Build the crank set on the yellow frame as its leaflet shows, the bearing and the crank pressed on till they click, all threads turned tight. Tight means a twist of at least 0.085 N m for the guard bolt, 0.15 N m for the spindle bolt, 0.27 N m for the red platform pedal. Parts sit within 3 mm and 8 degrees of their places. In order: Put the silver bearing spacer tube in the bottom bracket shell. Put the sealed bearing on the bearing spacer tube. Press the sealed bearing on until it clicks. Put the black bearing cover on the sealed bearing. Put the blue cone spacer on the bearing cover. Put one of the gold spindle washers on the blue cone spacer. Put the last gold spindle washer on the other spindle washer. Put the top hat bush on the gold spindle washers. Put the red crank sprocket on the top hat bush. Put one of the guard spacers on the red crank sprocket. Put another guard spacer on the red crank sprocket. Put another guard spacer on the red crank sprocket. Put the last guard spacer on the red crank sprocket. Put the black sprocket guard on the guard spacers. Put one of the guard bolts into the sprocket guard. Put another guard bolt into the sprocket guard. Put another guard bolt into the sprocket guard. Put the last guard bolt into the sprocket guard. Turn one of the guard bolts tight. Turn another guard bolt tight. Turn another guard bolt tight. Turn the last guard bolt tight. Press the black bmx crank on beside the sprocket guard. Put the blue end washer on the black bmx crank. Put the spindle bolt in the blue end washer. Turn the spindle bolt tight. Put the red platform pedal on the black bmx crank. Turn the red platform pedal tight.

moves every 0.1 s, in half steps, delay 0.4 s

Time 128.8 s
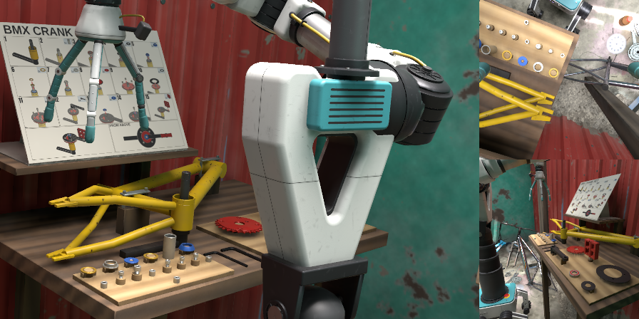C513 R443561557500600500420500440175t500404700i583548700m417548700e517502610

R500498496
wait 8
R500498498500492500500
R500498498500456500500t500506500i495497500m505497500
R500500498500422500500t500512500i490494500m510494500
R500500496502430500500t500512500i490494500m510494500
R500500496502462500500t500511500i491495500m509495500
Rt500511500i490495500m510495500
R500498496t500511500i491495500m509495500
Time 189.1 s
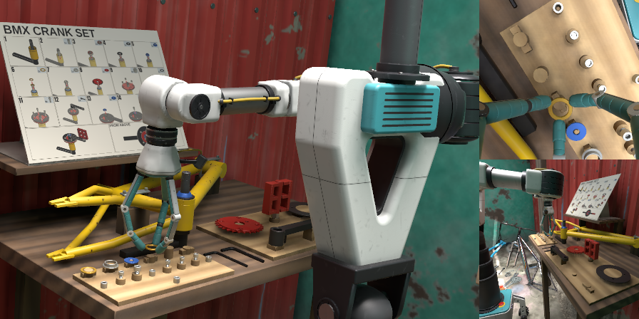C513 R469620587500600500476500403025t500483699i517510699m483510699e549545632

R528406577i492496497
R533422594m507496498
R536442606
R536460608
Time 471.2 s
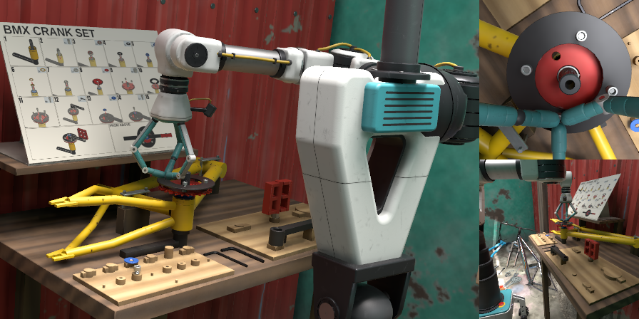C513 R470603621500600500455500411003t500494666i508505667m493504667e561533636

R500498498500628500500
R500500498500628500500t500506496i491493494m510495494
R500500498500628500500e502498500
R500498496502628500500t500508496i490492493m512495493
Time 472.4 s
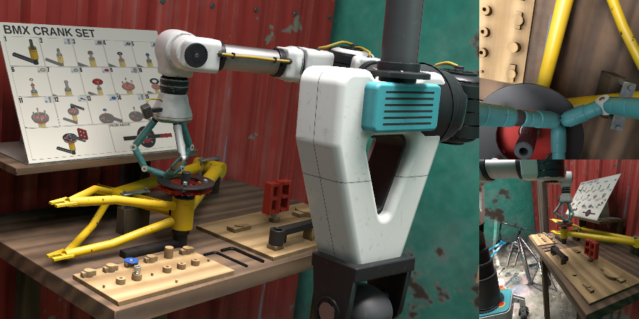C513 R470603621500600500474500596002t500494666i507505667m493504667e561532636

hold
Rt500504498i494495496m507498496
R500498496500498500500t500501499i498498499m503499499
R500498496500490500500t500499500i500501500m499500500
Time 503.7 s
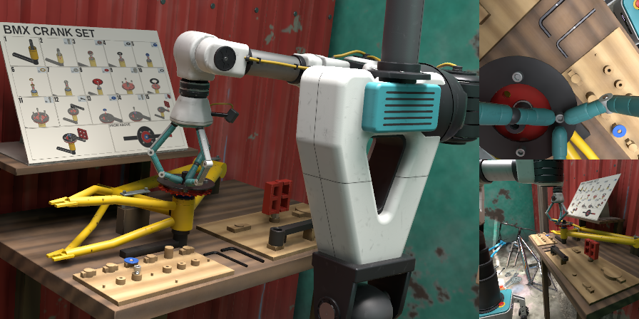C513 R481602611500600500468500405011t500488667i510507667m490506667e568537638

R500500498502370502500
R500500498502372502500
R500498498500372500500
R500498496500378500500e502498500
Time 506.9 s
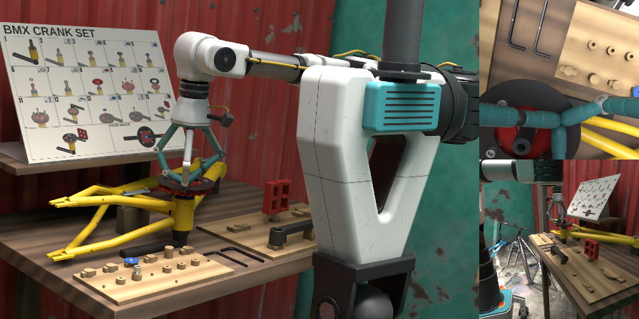C513 R481602611500600501407500464002t500495666i507504667m492504667e568537638

hold
hold
R500500498500498500500t500507496i491494494m511495494
R500500498500490500500t500502499i497498498m504498498
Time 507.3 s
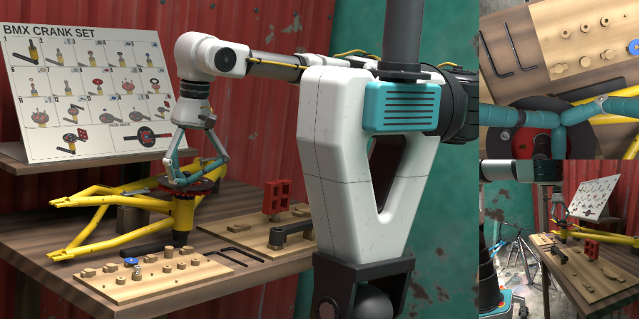C513 R481602611500600500400500501002t500495666i507504667m492504667e568537638

R500500498500452500500t500499500i501500500m500500501
R500500500500410500500t500498500i501501500m499501500
R500498500500382500500t500498500i502501500m498501500
R500496498500374500500t500497500i502501500m497502500
R498496496500372500500t500496500i503501500e500496500
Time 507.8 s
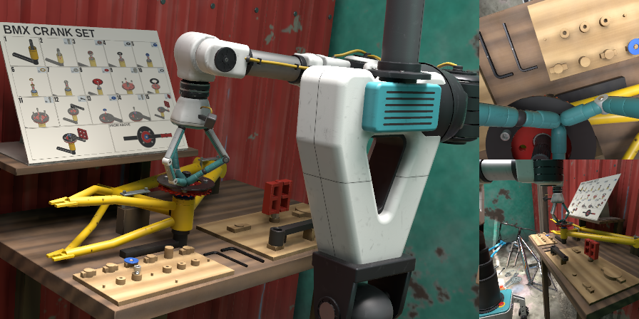C513 R481602611500600500400500500002t500495666i507504667m492504667e569537639

R498494496502370500500i502501500
R498494496502370500500t500498501
R500496496502370500500t500498501
R500498496500372500500
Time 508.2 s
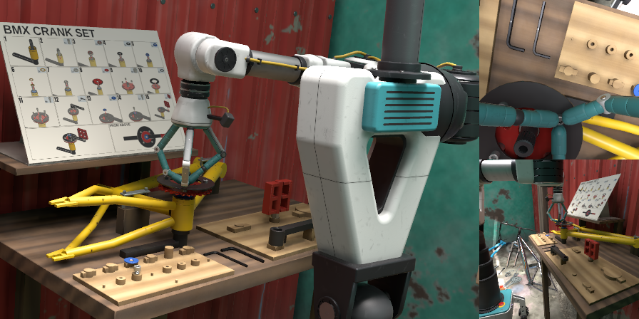C513 R481602611500600500420500441007t500492666i509505667m490505667e569538639

R500498496500372500500t500499501e500500500
R500500496500372500500
R500500498500370500500
R500502498500370500500
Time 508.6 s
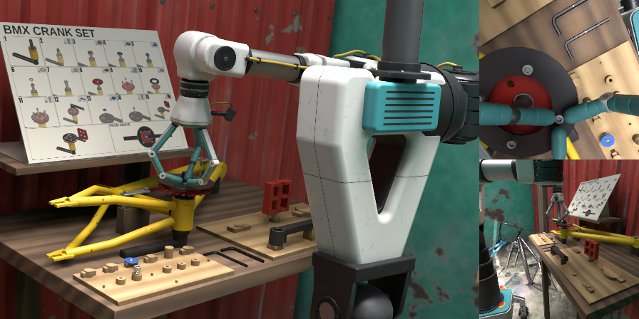C513 R481602611500600500488500401012t500488667i511506667m489506668e568537638

R500500498500372500500e502500500
R500500496500372500500
R500498496502378500500
R500498496500416500500
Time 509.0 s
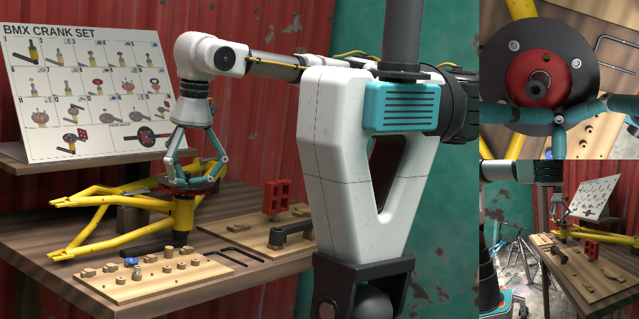C513 R481602611500600500563500423012t500487668i511506667m489506668e568538638

R500498496500458502500
hold
hold
hold
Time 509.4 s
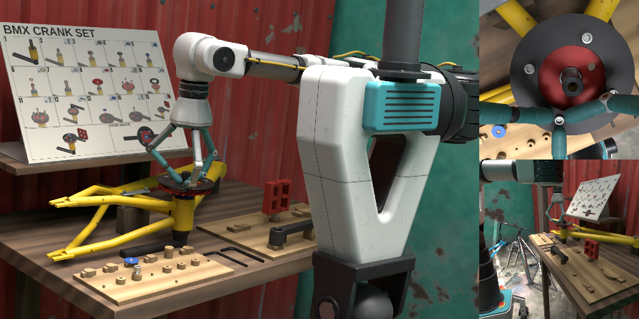C513 R481603611500600500600500499012t500487668i511506667m489506668e568538638

R500498498500502500500t500503500i497499500m503499500
R500498498500504500500t500505500i496498500m505497500
Rt500505500i496498500
R500498498500512498500t500505500i499500500m504497500
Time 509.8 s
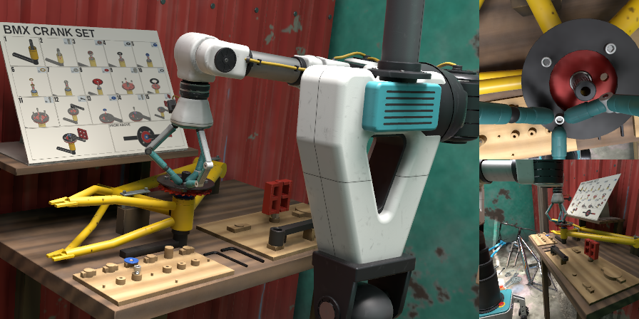C513 R481603610500600500600500510012t500487668i511506667m489506668e568538638

R498498498500548498500t500502498i497498498m503499498
R498498498502588500500t500503497i495497497m505497496e498496500
R498500498502616500500
R500500498500626500500t500503498i495497497m506497496
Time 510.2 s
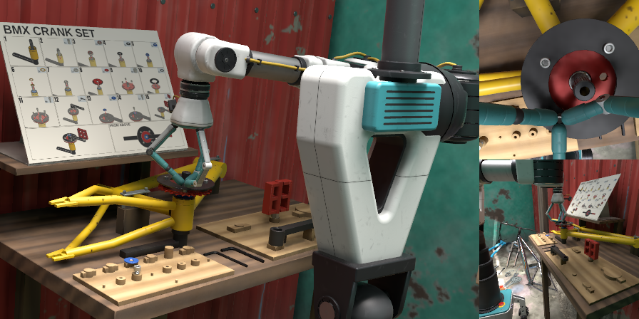C513 R481603610500600500600500507004t500492668i508505668m493504668e568538638

R500500498500628500500i495497497
R500500498500628500500t500504498i494496497m507497496e502498500
R500498498500628500500i493496496m508496495
R500498498500628500500t500505498i493495496m509496495
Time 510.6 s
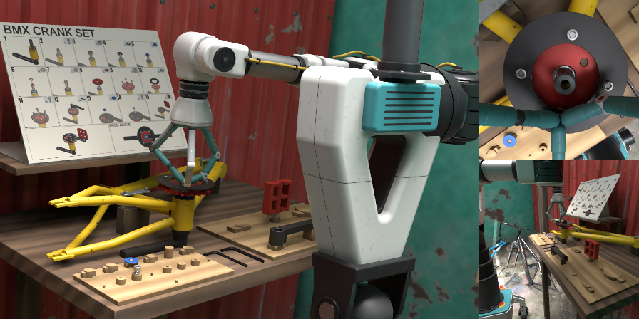C513 R481602611500600500585500447002t500494666i507504667m493503667e568538638

R500500498500628500500t500506497i492495495m510496494
R500498498500628500500e500498500
R500498498500630500500t500507496i491494494m511495493
R500498498500630500500i490493494m512494493
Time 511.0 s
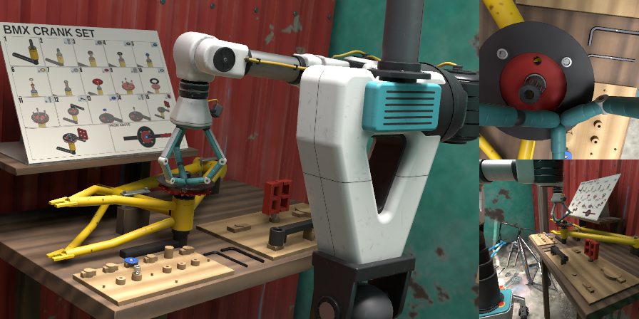C513 R481602611500600500530500405002t500494666i507504667m493503667e568537638

R502500498500628500500t500508495i489493493m513494492
R502498498500628500500e500500500
R502498498500628500500
R500498498500622500500
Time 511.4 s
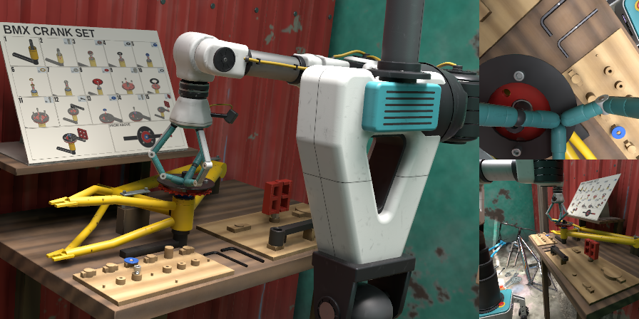C513 R481603611500600500443500418002t500494666i507505667m493504667e568537638

R500498498500584500500
R500498496500542500500
hold
hold
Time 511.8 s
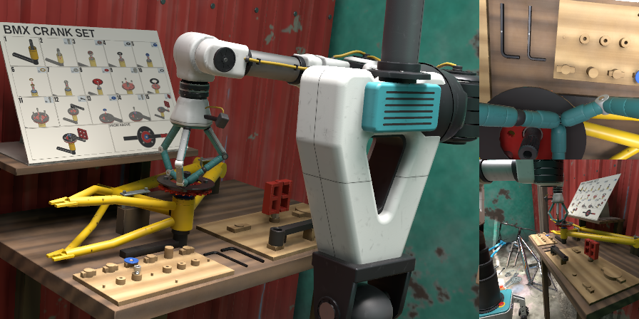C513 R481603611500600500401500483002t500494666i507505667m493504667e568537638

hold
R500498498500498500500t500506497i492494495m510496495
R500498498500490500500t500502499i497498499m504498499
R500498498500452500500t500499500i501500500m499500500e500496500
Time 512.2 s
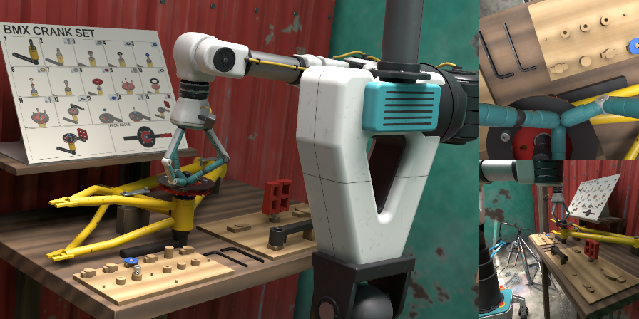C513 R481603611500600500400500502002t500494666i507505667m493504667e568538638

R498498496500410500500t500498500i501501500m499501500
R498498496500382500500t500498500i502501500m498502500
R498496496500374500500t500497500i503502500m497502500
R500494498500372500500t500497500i502501500e502498500
R500494498500372500500m498501500
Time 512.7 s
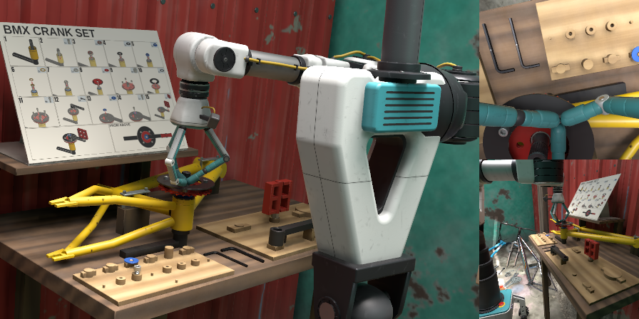C513 R481603611500600500403500476003t500493666i508505667m492504667e568537638

R500494496500372500500t500498501
R500496496500370500500
R498498496500370500500t500499501e504500502
R500500496500370500500
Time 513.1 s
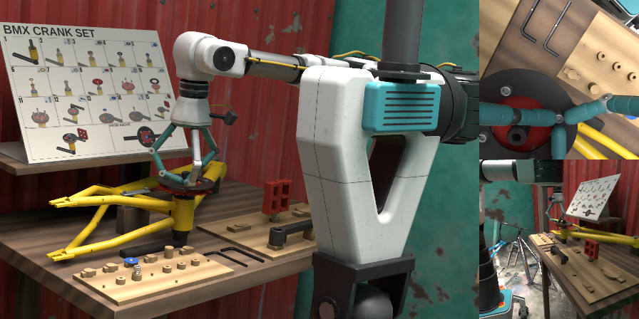C513 R481602611500600500441500419010t500490666i510506667m490506667e568537638

R500500496500372500500
R500500496500372500500
R500502498500372502500e502502500
R500502498500370502500
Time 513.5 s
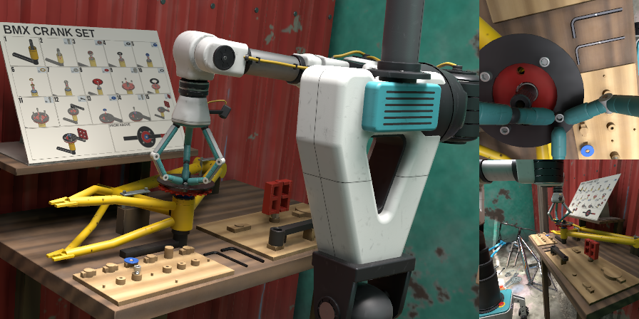C513 R481602611500600500518500402011t500488667i510506667m489506668e568537638

R500500498500370500500
R500498496500378500500
R500498496500416500500
hold
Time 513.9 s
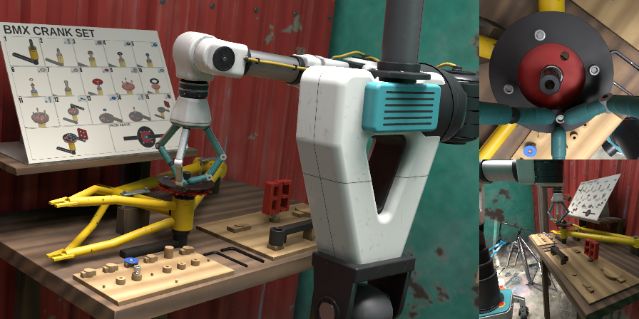C513 R481603611500600500589500454011t500488667i510506667m489506668e568538638

hold
hold
hold
Rt500504501i496497501m505498500
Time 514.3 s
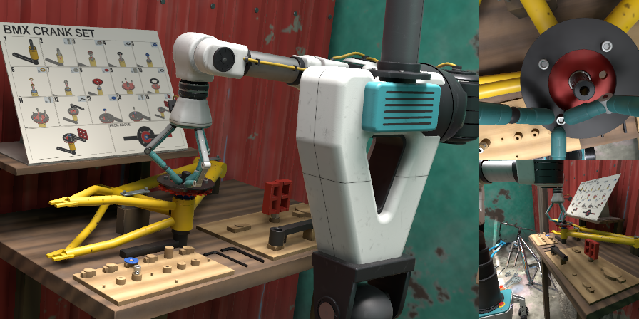C513 R481603610500600500600500509011t500488667i510506667m489506668e568538638

R500498498500502500500
R500498498500504500500t500505500i496497500m505498500
Rt500501499i499500499m501500499
R500498496502504500500t500504497i495497496m505497496
R500500498502504500500
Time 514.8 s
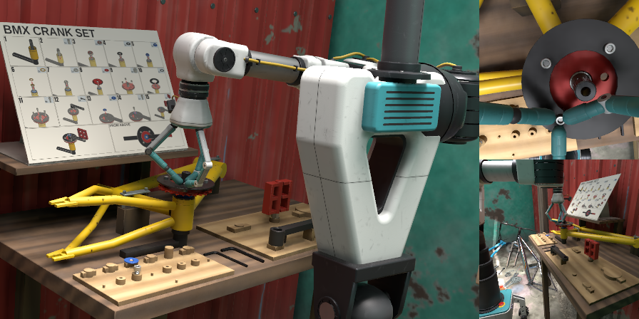C513 R481603610500600500600500509005t500491668i508504668m492505668e568538638

R500498496500504500500t500504498i494497497m506497497
R500498496500504500500m506496497
R500498498500504500500t500504498i493496496m507496496
R500498498500504500500t500505497i492496495m508495495
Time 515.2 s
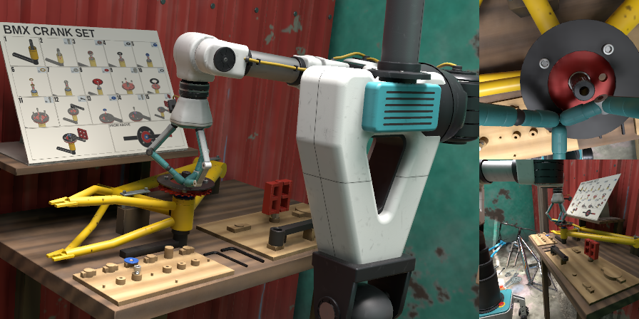C513 R481603611500600500600500507002t500494666i507504667m493504667e568538638

R500498498500504500500t500506497i491496495
R500500496500504500500i490495495m509494495
Rt500507496i489495494m510494494
R500500496500504500500
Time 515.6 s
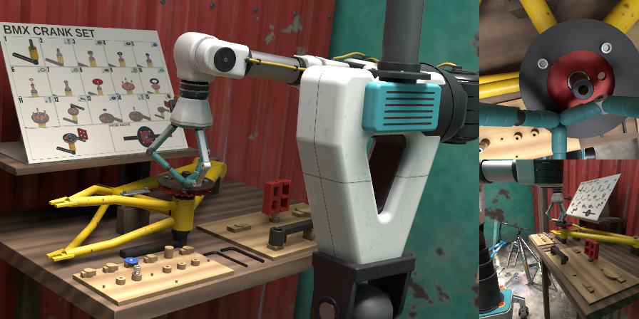C513 R481603611500600500600500504002t500494666i507504667m493504667e568538638

R498498498t500508495i488494493m511493493
R498498498500504500500t500509495i487493492m512493492
R500498498500504500500
R500498498502504500500t500510494i486493491m513492491
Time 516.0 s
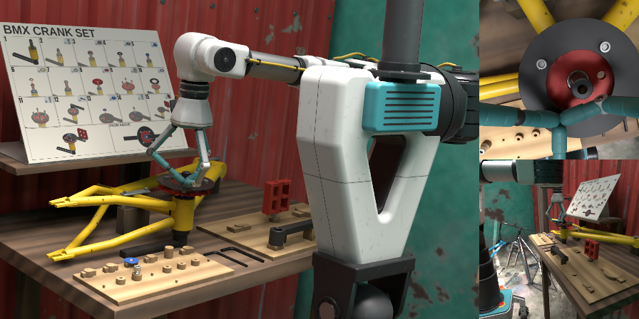C513 R481603610500600500600500502002t500494666i507504667m493504667e568538638

R500498498502504500500i485492491m514491491
R500498496500508500500t500511493i484492490m515491490
R500498498500530500500e500494500
R500500498500554500500t500512492i483491489m516490489
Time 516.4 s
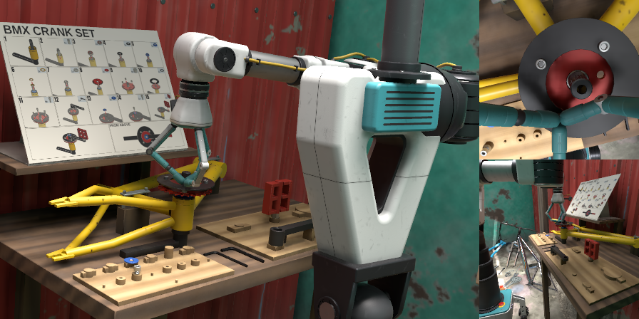C513 R481603610500600500600500500002t500494666i507504667m493504667e568538638

R500498498500570500500
R500500498500574500500t500513492i482490488m518489488
R500498498500576500500t500514491i481490487m518489487
R500498498500576500500
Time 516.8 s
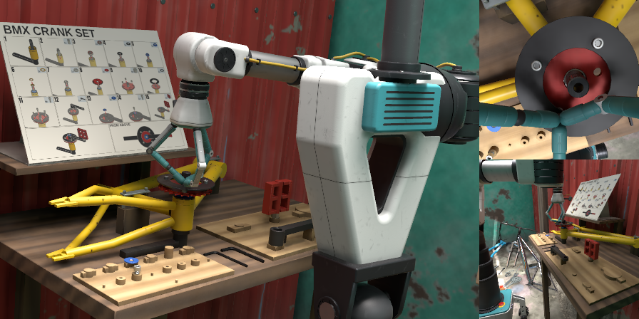C513 R481602611500600500599500483002t500494666i507504667m493504667e568538638

R500498498500576500500t500515490i480489486m519488486
R500500498500574500500i479489485m520488485e500496500
R500500498502562500500t500516489i478488484m521487485
R500498498502550500500
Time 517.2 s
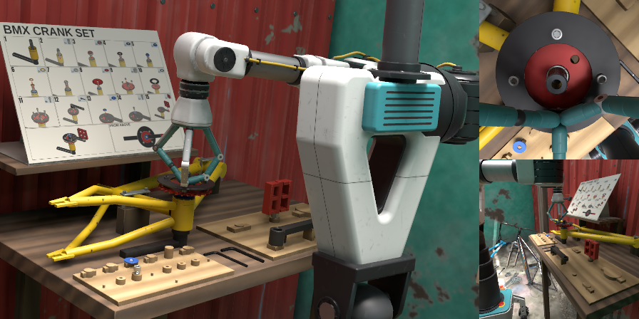C513 R481603611500600500583500445002t500494666i507504667m493504667e568538638

R500498498500542500500
R500498498500538500500
R500498498500538500500
R500498498500538500500
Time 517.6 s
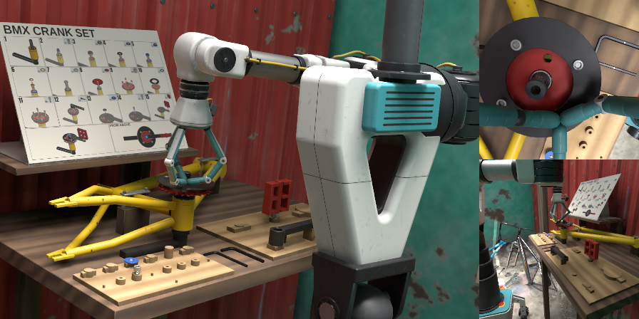C513 R481603611500600500553501415002t500494666i507504667m493504667e568537638

R500498498500538500500
R500498498500538500500
R500498498500538500500
R500500498500538500500
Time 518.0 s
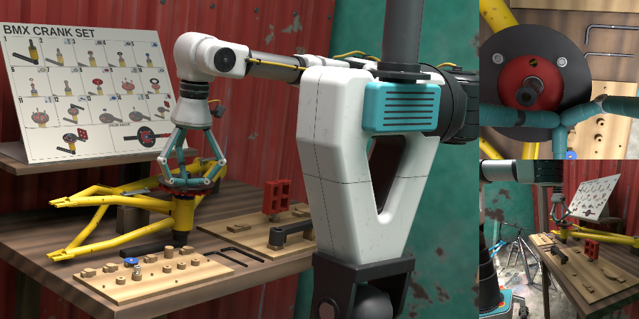C513 R481603611500600500530500405002t500494666i507504667m493505667e568538638

R500500498500538500500
R500498498500538500500
R500498498500538500500
R500498498500536500500e506496502
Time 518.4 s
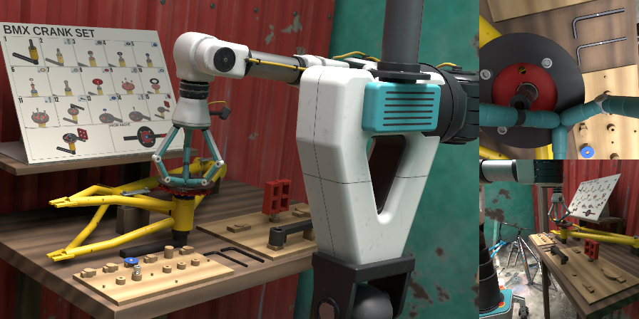C513 R481603611500600500506500400002t500494666i507504667m493505667e568538638

R502498498500528500500
R502498498500520500500
R502500498500516500500
R502500498500514500500
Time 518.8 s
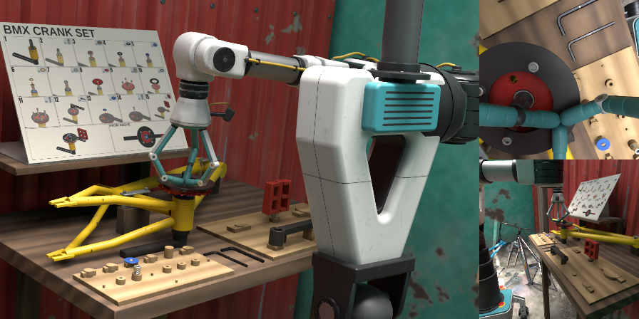C513 R481603611500600500480500402002t500494666i507504667m493505667e568538638

R502498498500514500500
R500498498500496500500
hold
hold
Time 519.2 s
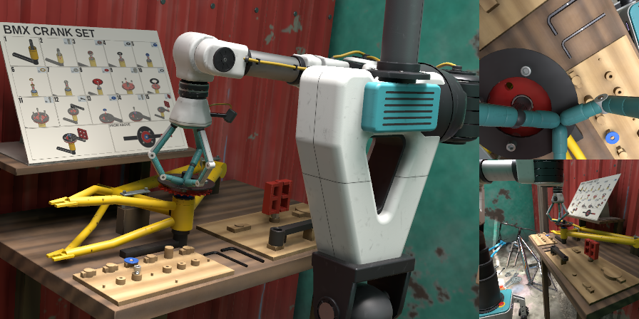C513 R481603611500600500469500405002t500494666i507504667m493505667e568538638

hold
hold
Rt500509494i487493492m512492492
Rt500501500i498499500m502499500
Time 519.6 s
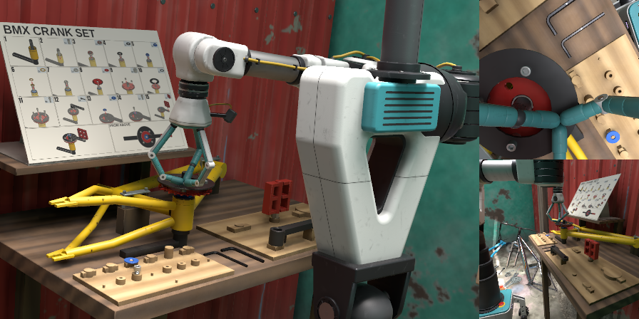C513 R481603611500600500470500405002t500494666i507504667m493505667e568538638

Rt500499500i501500500m499500500
Rt500498500i501501500m499501500
Rt500497500i502501500m498501500
Rt500497500i503502500m497502500
Rt500497500i503502500m497502500
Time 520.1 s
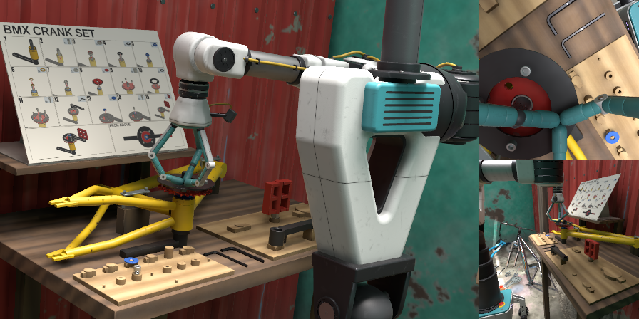C513 R481602611500600500471500404002t500494666i507504668m493505667e568538638

Rt500497501
Rm499500500
Rt500498501
hold
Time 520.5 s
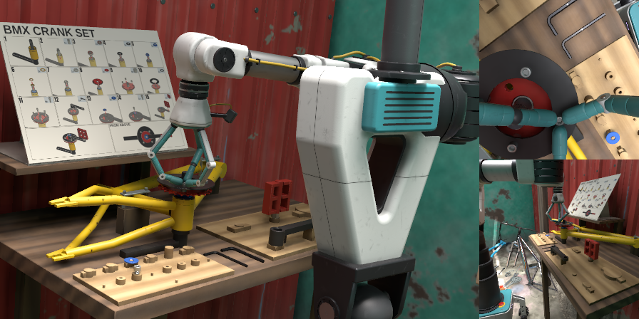C513 R481603611500600500471500404010t500490666i510506667m490507667e568538638

hold
R500494496
R500488496
R500478496
R500466498
R508450500500492500500
R522432505500474500500
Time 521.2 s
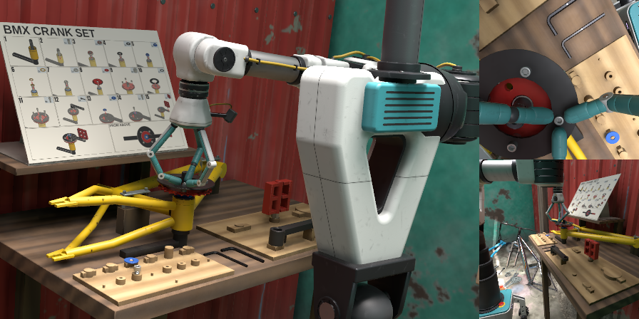C513 R481602611500600500471500404013t500487667i511506668m489507667e568538638

R534426508500454500500
R537434510500436500500
R530450508500428498500
R522468505502432498500e520486503
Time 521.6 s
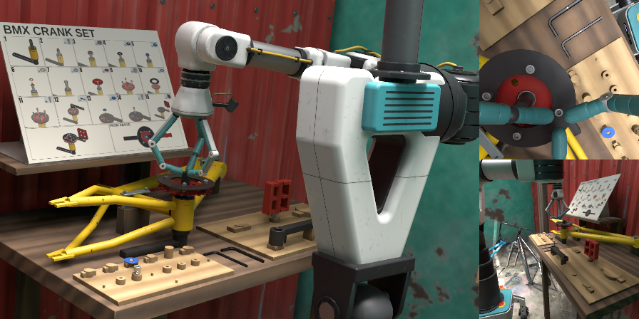C513 R482596611500600500474500404013t500487667i511506668m489507667e568535638

R514480503502450498500
R506488500500472500500
R502494498
hold
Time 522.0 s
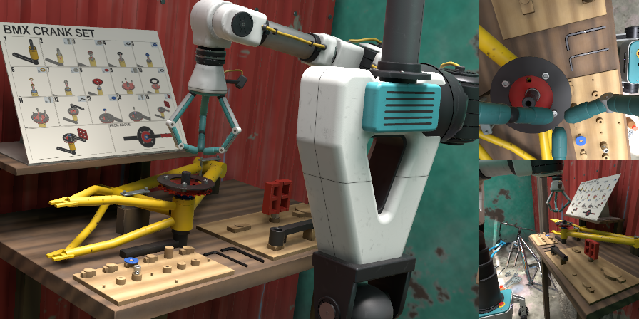C513 R488584613500600500517500401013t500487667i511506668m489507667e574530640

hold
hold
Rt500497503i502502503m498501503
Rt500481518i515509518m485508518
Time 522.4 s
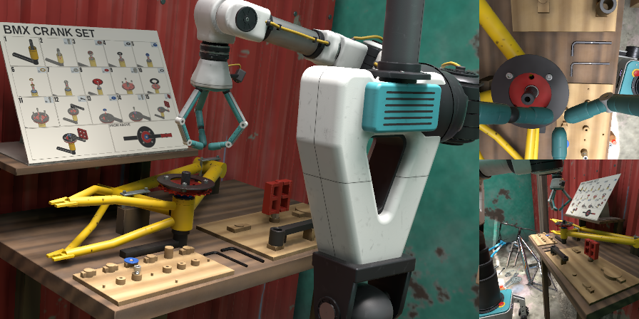C513 R489583613500600500529500404013t500487667i511506668m489507667e575529640

Rt500452531i540523531m460523531
Rt500436526i559534526m441534526
Rt500449510i551529510m449530510
Rt500474501i529517500m471517500
Rt500487498i510506498m490506498
Rt500493499
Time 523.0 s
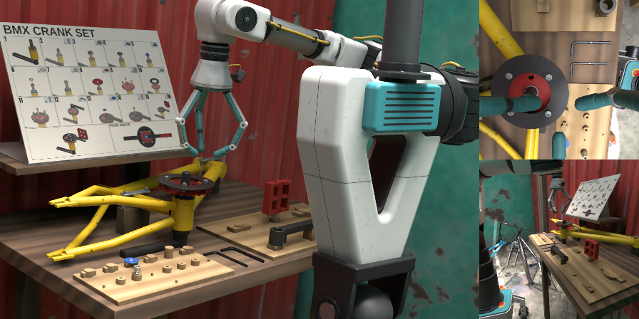C513 R489583613500600500529500404088t500447696i542525696m457524696e575529640

hold
Rt500508500i494497500m506497500
Rt500522505i481489505m519489505
Rt500530506i473484507m527484507
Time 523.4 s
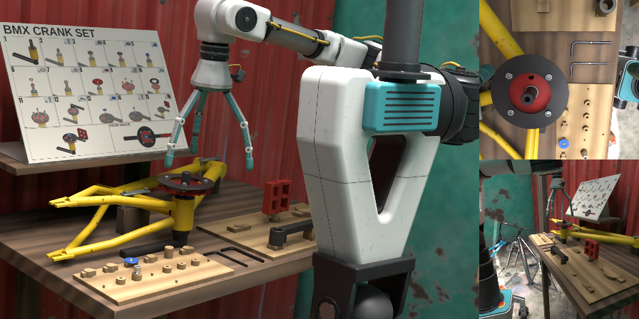C513 R489583613500600500529500404175t500406700i583548700m417548700e575529640

Rt500528503i475485504m525485504
Rt500518500i484490501m517490501
Rt500514499i490494499m511494499
Rt500513498i491495498m510495498
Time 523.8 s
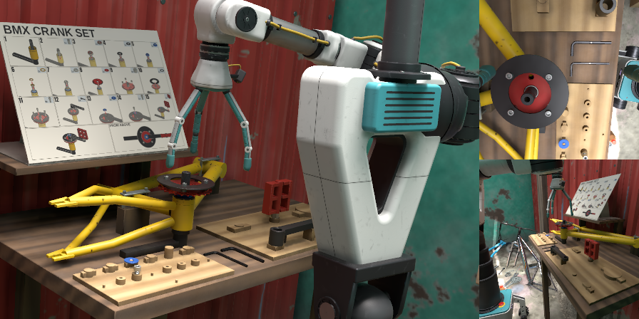C513 R489583613500600500529500404159t500415701i575543701m425543701e575529640

Rt500512497i491495497m509495497
Rt500510496i492495497m508495497
Rt500507497i492495496m508495496
hold
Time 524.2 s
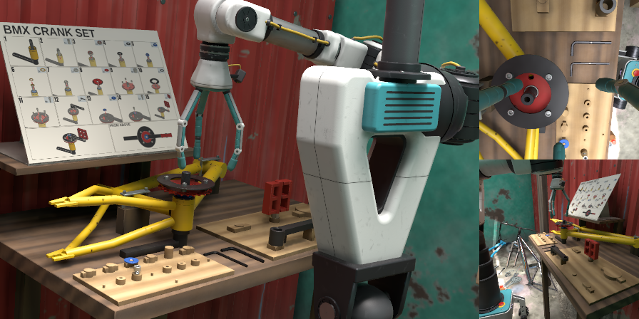C513 R489583613500600500529500404093t500449704i547527705m454527705e575529640

Rt500501500
Ri499500500
hold
R504496498t500505500i496498500m504498500
